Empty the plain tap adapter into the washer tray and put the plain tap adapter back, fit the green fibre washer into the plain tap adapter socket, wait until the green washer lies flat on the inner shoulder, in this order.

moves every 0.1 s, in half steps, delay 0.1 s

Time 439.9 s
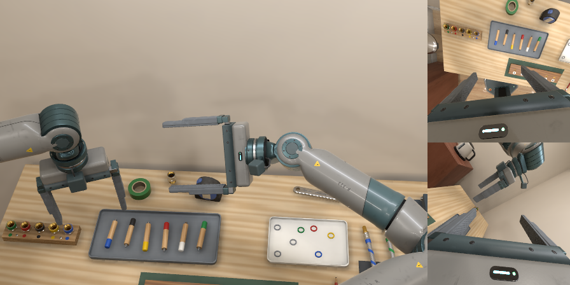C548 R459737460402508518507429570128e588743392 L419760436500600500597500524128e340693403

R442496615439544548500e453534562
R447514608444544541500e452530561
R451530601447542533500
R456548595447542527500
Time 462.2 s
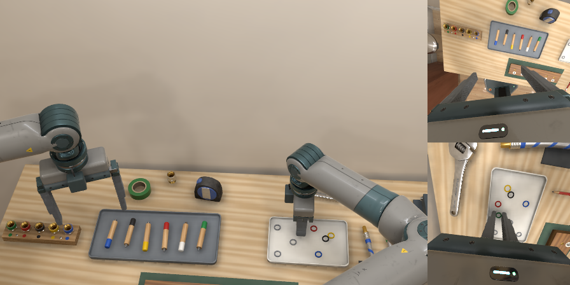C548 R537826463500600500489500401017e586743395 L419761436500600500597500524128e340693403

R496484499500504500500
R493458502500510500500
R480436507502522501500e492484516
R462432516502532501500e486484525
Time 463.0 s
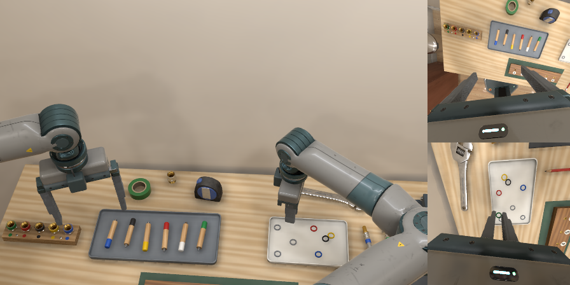C548 R527814468499600502463501407017e581742402 L419761436500600500597500524128e340693403

R420482532503548503500
R421482534503548503500
R419482534504548501500
R421482534504548501500
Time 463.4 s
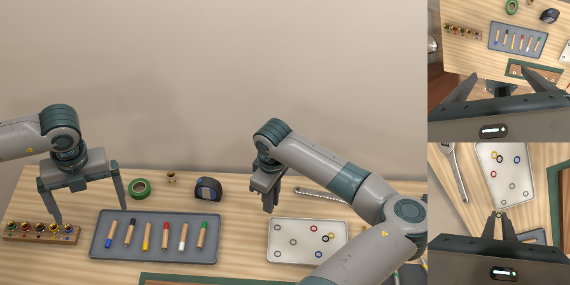C548 R514811474498600503439502421017e573744411 L419760436500600500597500524128e340693403

R419482534504548501500
R418482536503548503500
R415482539503548503500
R412484542503548503500
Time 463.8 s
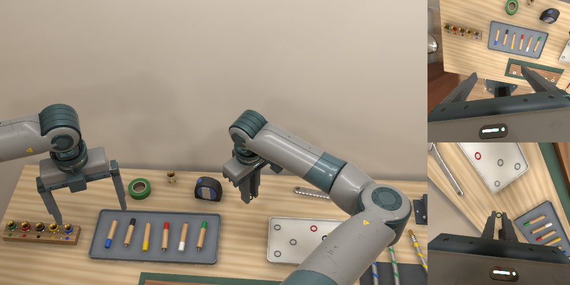C548 R501809480498600505419502441017e564746420 L419761436500600500597500524128e340693403

R405486543504548501500
R401488546504548501500
R395490552504548501500e401502559
R389490557506548502500
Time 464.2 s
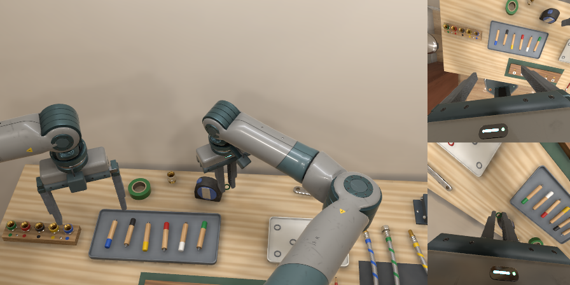C548 R486807488499600507406502466017e549747430 L419761436500600500597500524128e340693403

R382492563506548502500
R377494565506548502500
R381500562504544501500
R390508559504538501500
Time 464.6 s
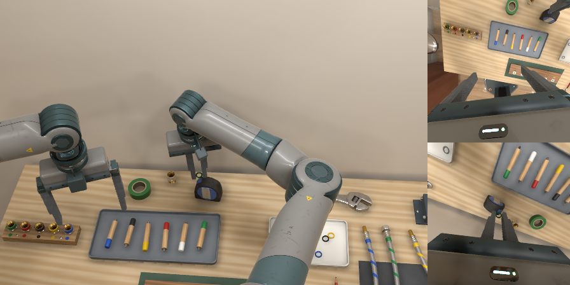C548 R467806499500600509400501493017e529747439 L419761436500600500597500524128e340693403

R412522548504530501500
R438540534504520501500
R463552520504512501500
R481558512
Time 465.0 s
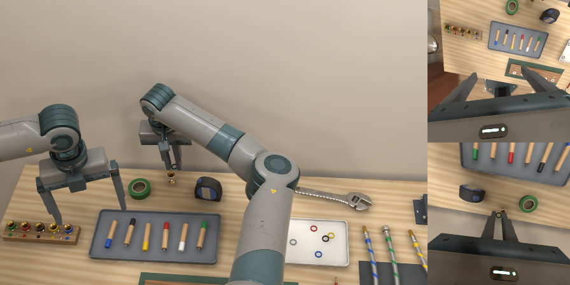C548 R453811507501600510400500510017e514749442 L419761436500600500597500524128e340693403

R489548507
hold
hold
hold
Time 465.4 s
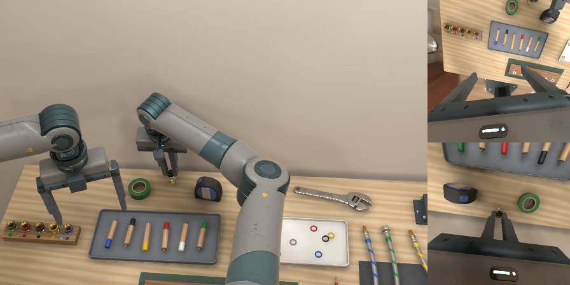C548 R451818509501599510401500511017e512753442 L419761436500600500597500524128e340693403

hold
hold
hold
R500500496
R500502496
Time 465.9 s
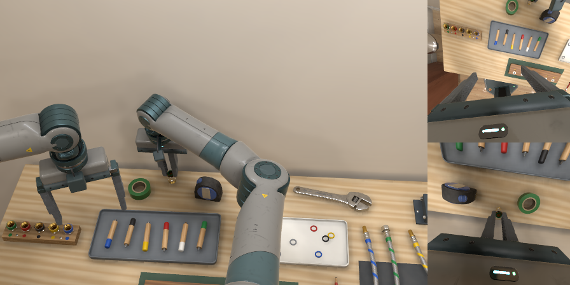C548 R451818509501599511401500511017e512753442 L419761436500600500597500524128e340693403

hold
hold
hold
R501498498500500500509
hold
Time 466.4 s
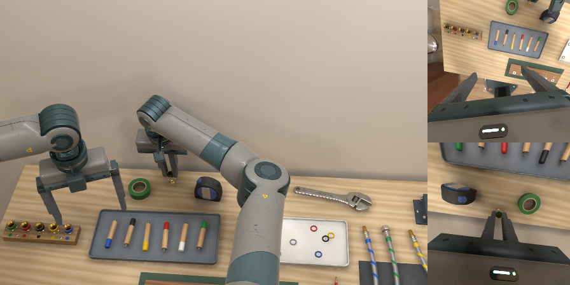C548 R451819508501599511401500511017e512753442 L419761436500600500597500524128e340693403

hold
R499498497
hold
R499494497
R499486497
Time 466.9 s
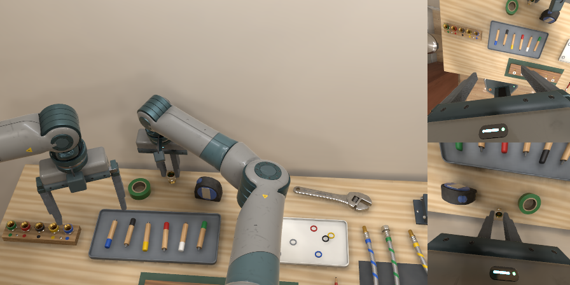C548 R451819509501599511401500511026e512753442 L419761436500600500597500524128e340693403

R499464497e495474507
R500440496500500500538e496462509
R500414496e496456509
R499400491e496452509
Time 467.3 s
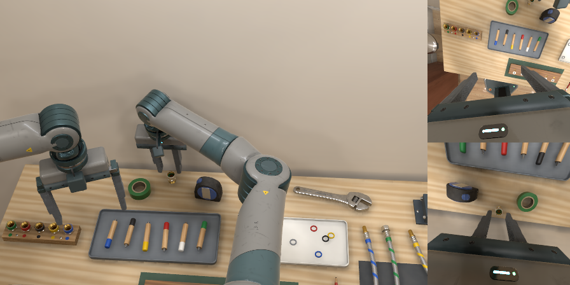C548 R451811508501599511401500511065e513748443 L419761436500600500597500524128e340693403

R499406491
R499424491
R498452493
hold
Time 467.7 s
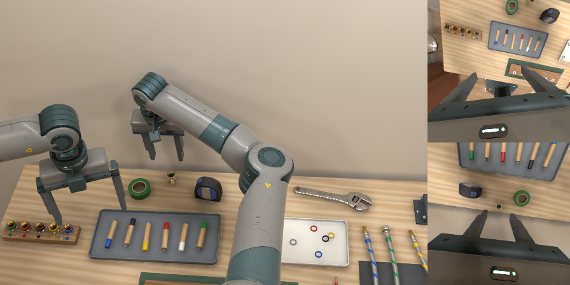C548 R451798507501599511401500511064e513742444 L419761436500600500597500524128e340693403

hold
hold
hold
hold
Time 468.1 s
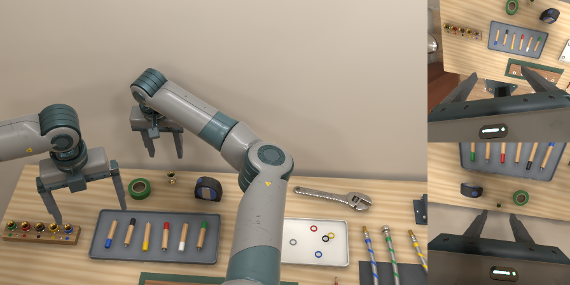C548 R451797507501599510401500511064e513741444 L419761436500600500597500524128e340693403

hold
hold
hold
hold
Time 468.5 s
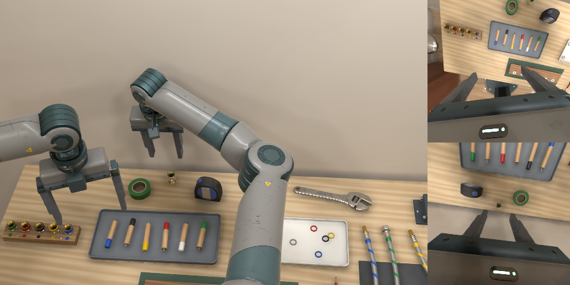C548 R451797507501599510401500511064e513741444 L419761436500600500597500524128e340693403

hold
hold
hold
hold
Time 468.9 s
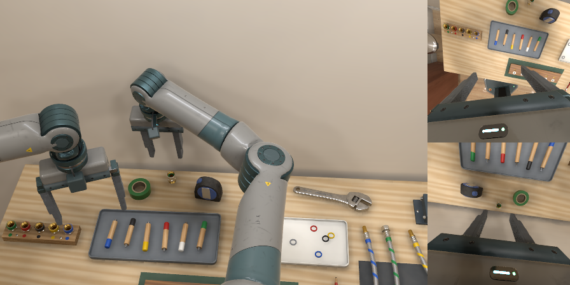C548 R451797507501599510401500511064e513741444 L419761436500600500597500524128e340693403

hold
hold
hold
hold
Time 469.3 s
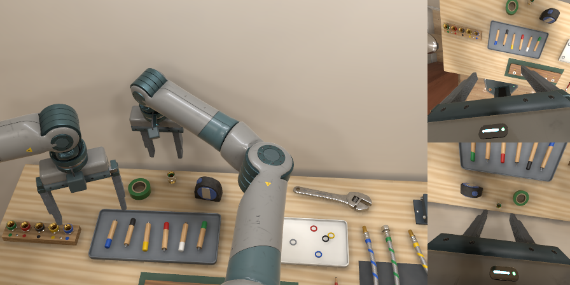C548 R451797507501599510401500511064e513741444 L419761436500600500597500524128e340693403

hold
hold
hold
hold
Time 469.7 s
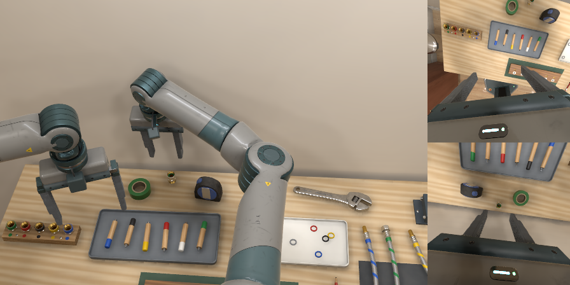C548 R451797507501599510401500511064e513741444 L419761436500600500597500524128e340693403

hold
hold
hold
hold
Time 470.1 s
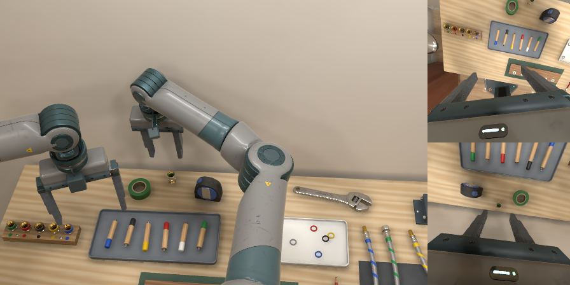C548 R451797507501599510401500511064e513741444 L419761436500600500597500524128e340693403

hold
hold
hold
hold
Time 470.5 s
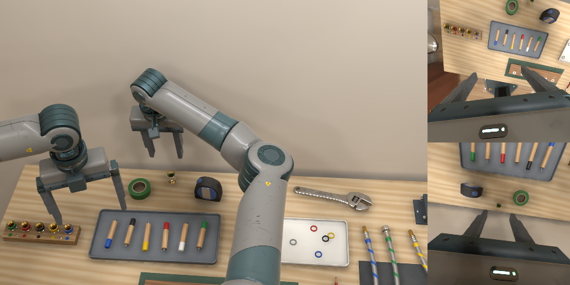C548 R451797507501599510401500511064e513741444 L419761436500600500597500524128e340693403

done
